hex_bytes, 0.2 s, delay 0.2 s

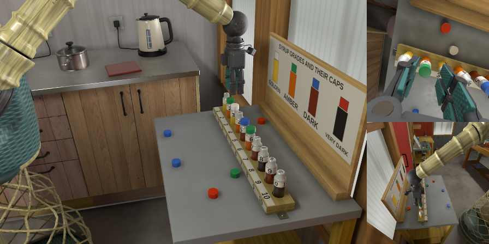R 158 483 1112, 0 100 0, 16 0 -99, 43. Base. Camera 1497, -3 49 87, 100 7 0

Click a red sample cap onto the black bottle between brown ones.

97185E9638008008008D1800800800
